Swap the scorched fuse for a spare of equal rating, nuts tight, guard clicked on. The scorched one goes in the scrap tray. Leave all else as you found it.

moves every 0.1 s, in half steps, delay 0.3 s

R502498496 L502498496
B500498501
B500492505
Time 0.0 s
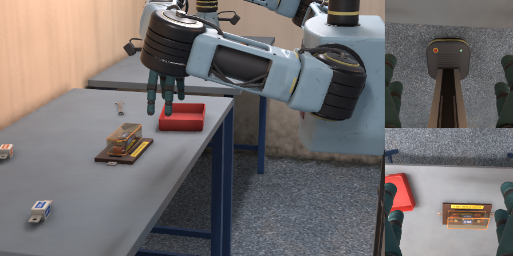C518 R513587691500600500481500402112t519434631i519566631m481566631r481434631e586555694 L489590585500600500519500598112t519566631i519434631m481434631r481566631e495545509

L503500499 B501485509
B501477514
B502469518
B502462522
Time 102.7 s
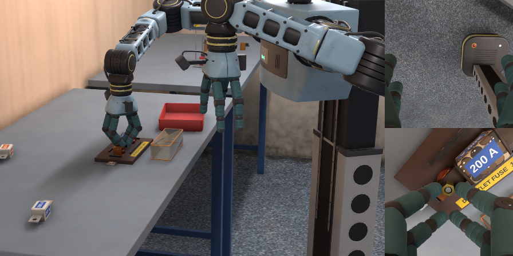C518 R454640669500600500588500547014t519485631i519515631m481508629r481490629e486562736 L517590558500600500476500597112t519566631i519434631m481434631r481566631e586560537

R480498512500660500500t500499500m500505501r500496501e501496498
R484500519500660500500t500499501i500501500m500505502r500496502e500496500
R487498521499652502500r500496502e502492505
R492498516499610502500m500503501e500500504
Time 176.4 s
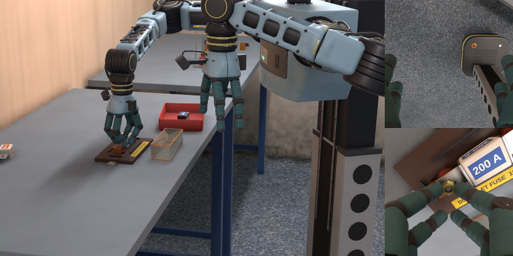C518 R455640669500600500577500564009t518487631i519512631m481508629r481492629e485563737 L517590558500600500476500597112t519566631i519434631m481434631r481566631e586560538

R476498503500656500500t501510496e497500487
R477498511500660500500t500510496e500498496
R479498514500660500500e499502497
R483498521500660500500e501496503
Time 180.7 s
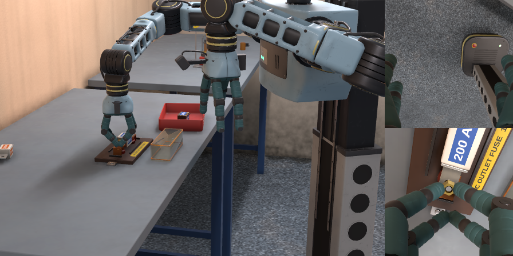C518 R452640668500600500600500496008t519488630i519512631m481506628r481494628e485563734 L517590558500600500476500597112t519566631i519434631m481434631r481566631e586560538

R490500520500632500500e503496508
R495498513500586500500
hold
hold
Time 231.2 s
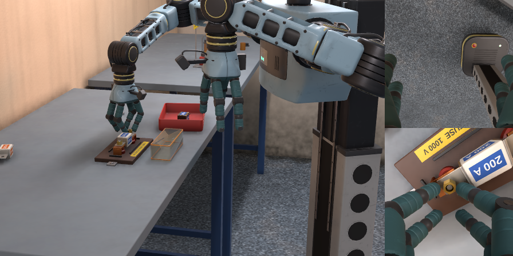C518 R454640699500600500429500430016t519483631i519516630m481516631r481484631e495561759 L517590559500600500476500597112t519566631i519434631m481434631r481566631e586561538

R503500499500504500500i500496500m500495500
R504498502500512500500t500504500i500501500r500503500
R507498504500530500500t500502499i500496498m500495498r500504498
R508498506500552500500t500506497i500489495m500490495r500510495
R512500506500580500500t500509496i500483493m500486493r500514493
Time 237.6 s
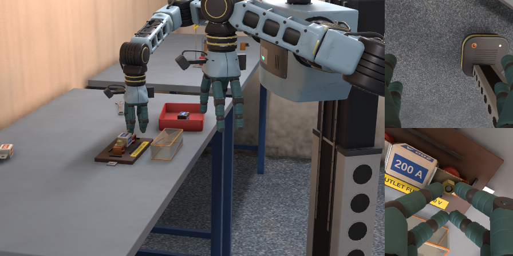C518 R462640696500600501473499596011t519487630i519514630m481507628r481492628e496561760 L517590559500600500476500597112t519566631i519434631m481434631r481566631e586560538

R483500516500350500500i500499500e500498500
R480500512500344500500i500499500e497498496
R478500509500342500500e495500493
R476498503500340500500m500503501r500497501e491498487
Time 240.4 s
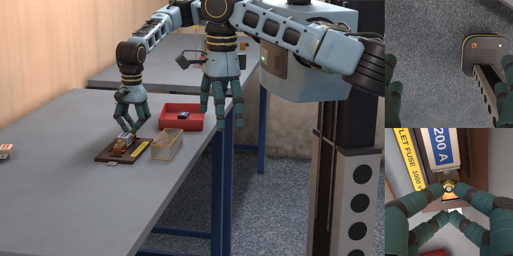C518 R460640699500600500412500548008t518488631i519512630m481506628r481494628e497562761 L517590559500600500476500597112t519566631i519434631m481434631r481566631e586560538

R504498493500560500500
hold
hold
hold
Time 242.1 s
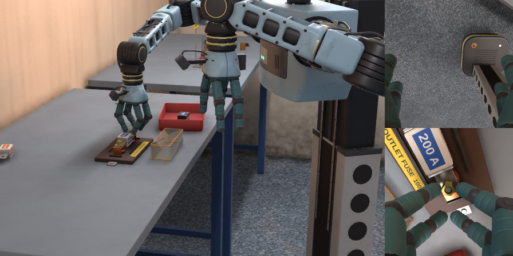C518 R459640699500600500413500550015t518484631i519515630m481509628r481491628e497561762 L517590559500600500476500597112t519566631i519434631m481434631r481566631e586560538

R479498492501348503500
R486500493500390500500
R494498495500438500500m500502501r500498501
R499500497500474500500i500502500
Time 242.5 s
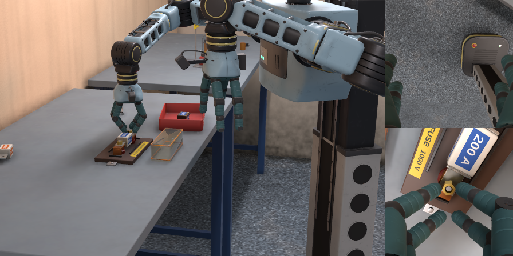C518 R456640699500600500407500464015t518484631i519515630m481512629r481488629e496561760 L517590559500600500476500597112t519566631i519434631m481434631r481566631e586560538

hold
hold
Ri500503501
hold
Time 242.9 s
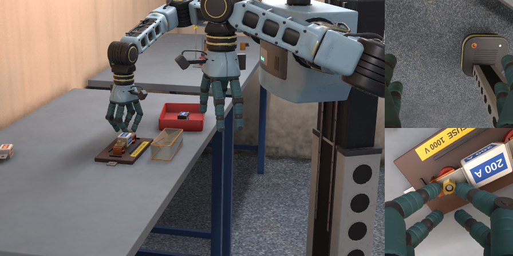C518 R453640699500600500434500425015t518484631i519514631m481514630r481485630e495561759 L517590559500600500476500597112t519566631i519434631m481434631r481566631e586561538

Rt500504500m500497500r500504500
R503500499500502500500i500502501m500497501
R504500500500506500500t500505501m500496501
R504500500500514500500t501500500i500500501m500499500r500501500
R508500502500534500500t500504498i500494498m500494497r500505498
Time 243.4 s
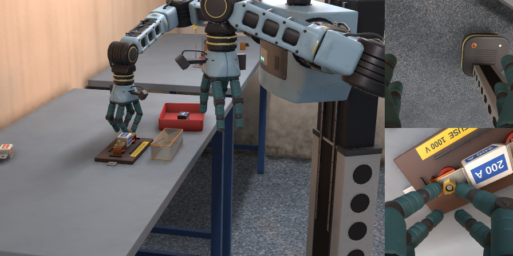C518 R453640699500600500435500424013t518485631i519514630m481514631r481486631e495561759 L517590559500600500476500597112t519566631i519434631m481434631r481566631e586561538

R511500505500562500500t500507496i500488495m500489494r500511495
R516500508500596500500t500510496i500486494m500487494r500513494e505496507
R521498508500626500500t500505498i500491497m500496498r500505498
R524498505500644500500t500508497i500489496m500494498r500506497
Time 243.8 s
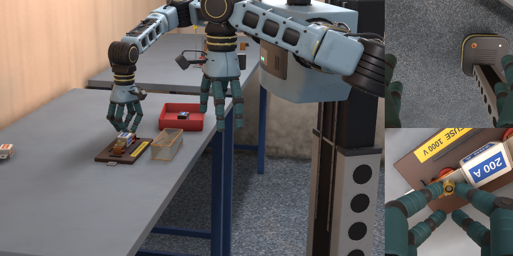C518 R454640699500600500427500432010t518487631i519513630m481509630r481490630e495561759 L517590559500600500476500597112t519566631i519434631m481434631r481566631e586561538

R526498502500654500500t500509497i500487495m500493497r500508497
R527500496500658500500t500510496i500485494m500491496r500510496e503500504
R525500490500660500500e500496500
R522500487500660500500e497494496
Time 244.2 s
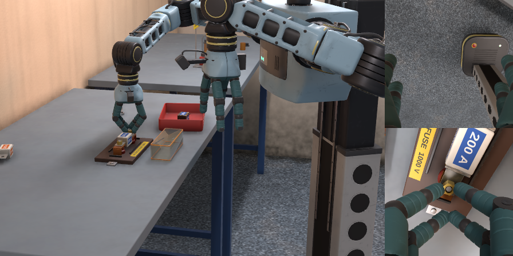C518 R457640700500600500400500493008t518488630i519513630m481506628r481494628e496561761 L517590559500600500476500597112t519566631i519434631m481434631r481566631e586561538

R518498482500660500500
R513498484500634500500
R508500488500586500500
R504500496499542502500
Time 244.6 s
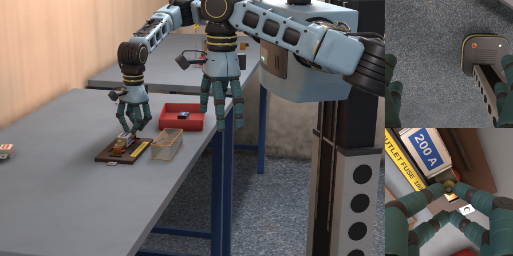C518 R461640698500600500432500573008t518488630i519512630m481506628r481495629e497561761 L517590559500600500476500597112t519566631i519434631m481434631r481566631e586560538

Rt501508497i500488495m500493497r500507497
Rt501504498i500493497m500498499r500502499
Rt501503499i500494498m500499500r500500499
Rm500499500
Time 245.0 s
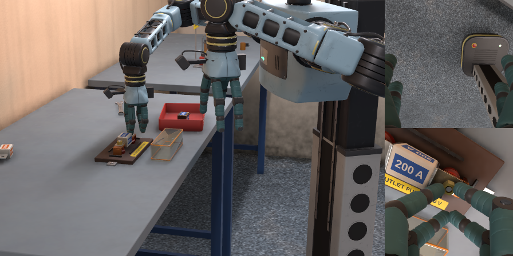C518 R462640696500600500473500596008t518488630i519512630m481506628r481495629e496561760 L517590559500600500476500597112t519566631i519434631m481434631r481566631e586560538

Rt500503499i500496499m500499500r500501500
Rt500501500i500498500r500501500
R501500503498490499500t500499500i500501500m500501500r500499500
R498500508500458500500t500497500i500503500m500503500r500498500
R495500513500418500500r500498500
R489500517500382500500e503498504
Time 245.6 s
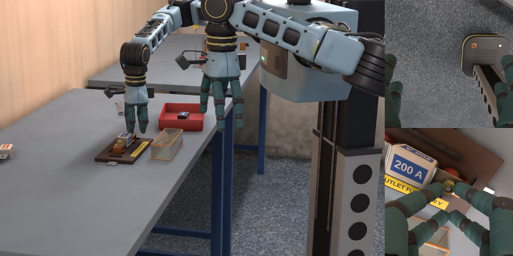C518 R462640696499600500474500596010t519487631i519513631m481507629r481493629e496561761 L517590559500600500476500597112t519566631i519434631m481434631r481566631e586560538

R487498518500358500500i500500499e503496504
R481498515500348500500i500499500e500494500
R480498512500342500500i500499500e497498496
R477500506500340500500e492502489
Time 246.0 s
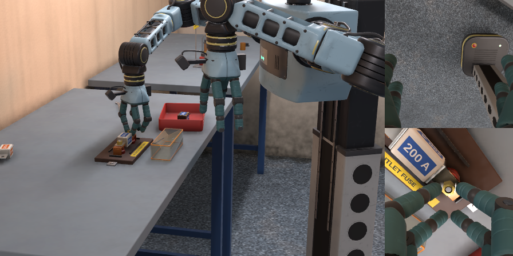C518 R461640698500600500434500575015t519485631i519516631m481510629r481491629e497562762 L517590559500600500476500597112t519566631i519434631m481434631r481566631e586560538

R477500502502340501500i500501500m500503501r500495501e489502486
R478500495502340501500t500499500m500505501r500494501e486500479
R480498490500348500500m500505501r500494501e486500479
R487498491500390500500m500504501
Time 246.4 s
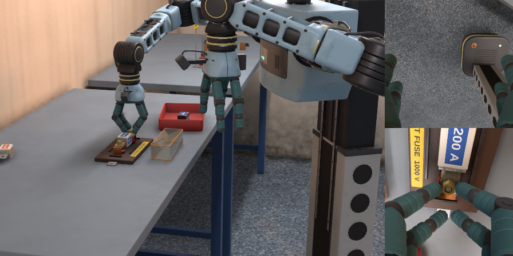C518 R457640700500600500400500497014t519484631i519515630m481510629r481491629e497561761 L517590559500600500476500597112t519566631i519434631m481434631r481566631e586560538

R494498495500436500500r500498501
Ri500502501
Ri500503501
hold
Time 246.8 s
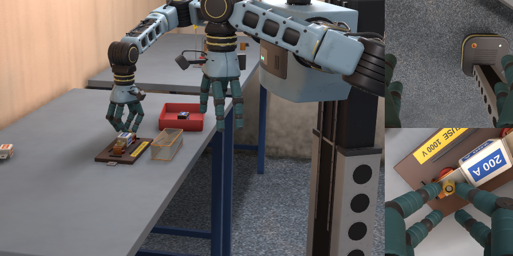C518 R454640699500600500429500429015t519484631i519514630m481515630r481485630e495561759 L517590559500600500476500597112t519566631i519434631m481434631r481566631e586560538

Ri500503502
Ri500504502
Rt500504500i500503501m500496500r500505500
R504500497499502502500
R504500497499506502500t500504500r500505500
R505500498500514500500t500500501i500501500m500501500r500501499
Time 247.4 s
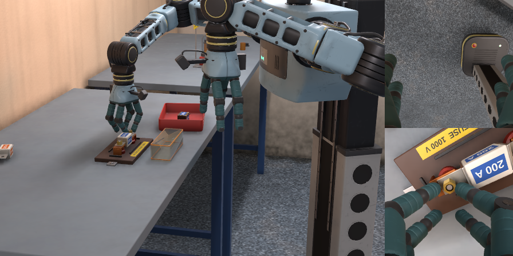C518 R453640699500600500435500424015t519484631i519514630m481516631r481484631e495561758 L517590559500600500476500597112t519566631i519434631m481434631r481566631e586560538

R508500502500534500500t500503499i500495499m500495498r500506498
R512500504500562500500t500507497i500489496m500489495r500511495
R516500508500596500500t500510495i500486494m500485493r500514493e505498507
R521500508500626500500t500506497i500491497m500494498r500506497e508494511
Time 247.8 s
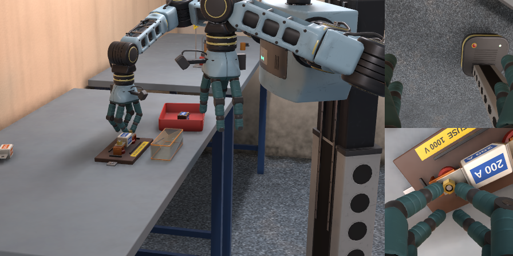C518 R454640698500600500433500426011t519487631i519514630m481512631r481489631e495561759 L517590559500600500476500597112t519566631i519434631m481434631r481566631e586560538

R524498505498644499500t500504498i500494498m500498499r500502499
R526498502498654499500t500505498i500492497m500496499r500504499
R527498496500658500500t500507497i500490496m500494497r500506497
R525500490500660500500t500508497i500488495m500493497r500507496e500498500
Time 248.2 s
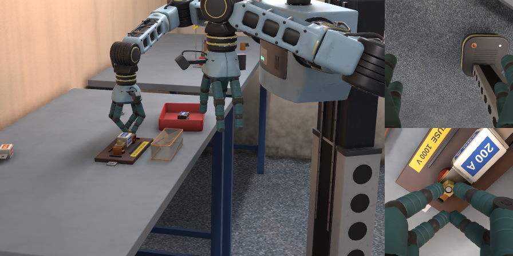C518 R455640699500600500407500463008t518488630i519512630m481507628r481495628e496561760 L517590559500600500476500597112t519566631i519434631m481434631r481566631e586560538

R522500487500660500500t500509497i500487495m500491496r500509496
R520500483500660500500
R515498483500634500500t501510496i500486494m500491496r500509496
R508500488500586500500
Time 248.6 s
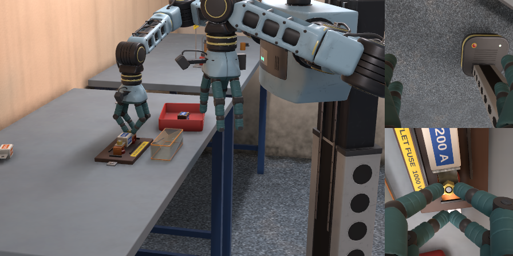C518 R459640699500600500411500547009t518488630i519512630m481507628r481494628e497561762 L517590559500600500476500597112t519566631i519434631m481434631r481566631e586561538

hold
R503498499
Rt500508497i500487495m500493497r500508497
Rt500504498i500492497m500497499r500503499
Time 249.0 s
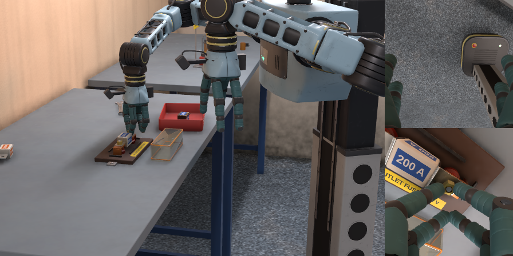C518 R462640696500600500468500595008t519488630i519512630m481506628r481495628e496562761 L517590559500600500476500597112t519566631i519434631m481434631r481566631e586560538

Rt500503499i500495498m500499500r500501500
Rm500499500
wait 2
R501498498
hold
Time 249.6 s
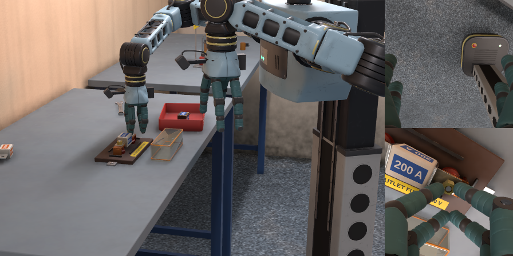C518 R462640696500600500474500596009t519488630i519513630m481507629r481494629e496562761 L517590559500600500476500597112t519566631i519434631m481434631r481566631e586560538

hold
Ri500493498r500502499
Rt500504498i500491497m500496498r500504498
Rt500505498i500489496m500494497r500506497
Ri500491497m500495498r500505498
Rt500501500i500497499m500499500r500501500
R502498501500492500500t500499500i500501500m500502500r500498500
R499498506500458500500t500496500i500504500m500504500r500496500e503494504
R495500513500418500500i500503500
R491500518500382500500
R487500518500358500500i500499499e503500504
R483500516500346500500i500499500m500503501r500496501e500496500
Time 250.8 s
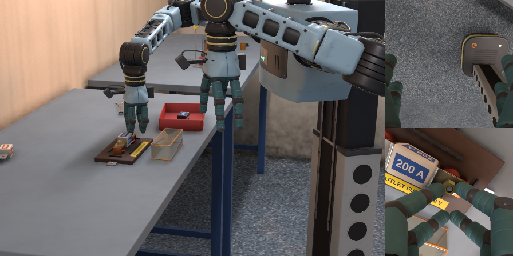C518 R462640696500600500468500595011t518488630i519515631m481509629r481492629e496562761 L517590559500600500476500597112t519566631i519434631m481434631r481566631e586560538

R478500512500342500500m500504501r500495501e497496496
R479500507500340500500t500499501i500500501m500504502r500495502e495498493
R477500502500340500500i500501501m500504501r500496501e492502489
R478498495500340500500e488500483
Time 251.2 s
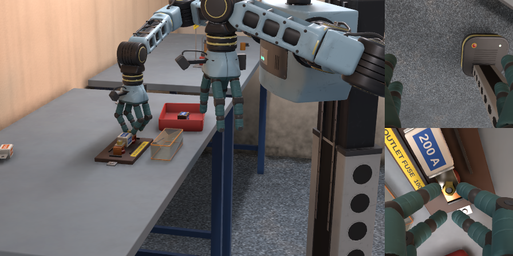C518 R460640699500600500414500550015t518484630i519516630m481511629r481490629e497561762 L517590559500600500476500597112t519566631i519434631m481434631r481566631e586560538

R479498492500348500500e486500479
R486498493499390502500
R494498495499436502500r500499500
hold
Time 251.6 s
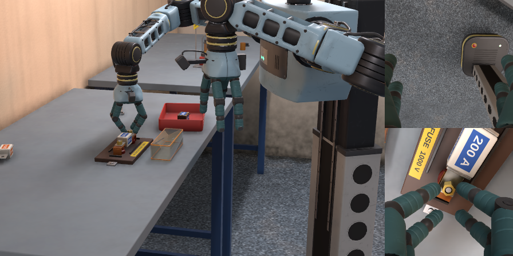C518 R456640699500600500407500464017t518483631i519516631m481516631r481485631e496561760 L517590559500600500476500597112t519566631i519434631m481434631r481566631e586560538

Ri500503500
R504500497
Ri500504501
Rt500505500i500503501m500496500r500504500
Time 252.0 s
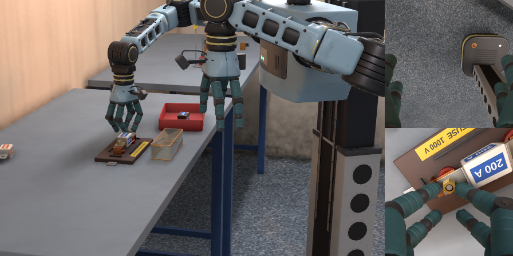C518 R453640699500600499434499425015t518483631i519514631m481516631r481484631e495561759 L517590559500600500476500597112t519566631i519434631m481434631r481566631e586560538

R504500497500502500500
R505500498500506500500t500505500i500502501r500504500
R505500498500514500500t500501500m500496500r500504500
R508502502500534500500t500503499i500498500m500497499r500503499
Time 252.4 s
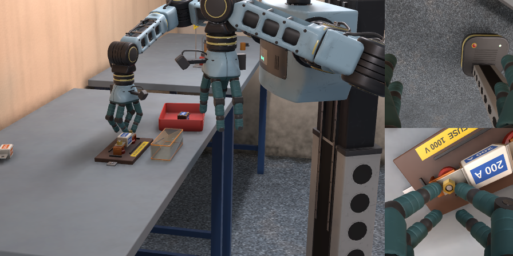C518 R453640698500600499435499424012t518486631i519514630m481515631r481485631e495561759 L517590559500600500476500597112t519566631i519434631m481434631r481566631e586560538

R512502504501562498500t500507497i500492498m500492497r500508497
R517502506501596498500t500511495i500486495m500487494r500513494
R521500508500626500500i500486494r500512494e505498507
R524500505500644500500t500511496i500485494m500491496r500509496e508494511
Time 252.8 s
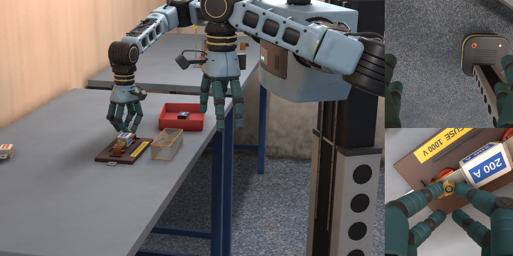C518 R454640698500600499427499432010t518487631i519513630m481511630r481489630e495561759 L517590559500600500476500597112t519566631i519434631m481434631r481566631e586560538

R527498500500656500500r500509496
R527500496500660500500
R525500490500660500500
R522500487500660500500e497502496
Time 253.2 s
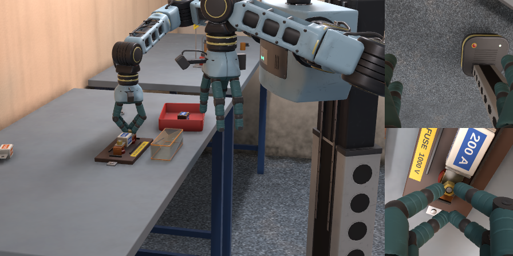C518 R457640700500600500400500493008t518489631i519513630m481506628r481494628e496561761 L517590559500600500476500597112t519566631i519434631m481434631r481566631e586560538

R518500482500660500500e495498493
R513500482500634500500e492496489
R508500488500586500500
hold
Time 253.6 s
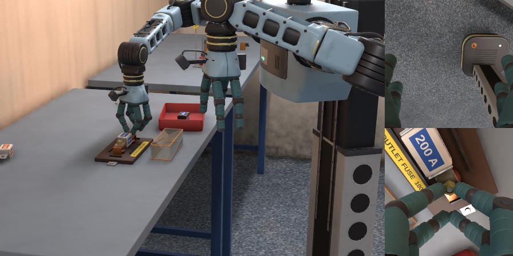C518 R461640698500600500432500573008t518489631i519513630m481506628r481494628e497562762 L517590559500600500476500597112t519566631i519434631m481434631r481566631e586560538

hold
Rt501506497i500489495m500496498r500504498
Rt501505498i499490496m500498499r500502499
Rt501504498i500492497
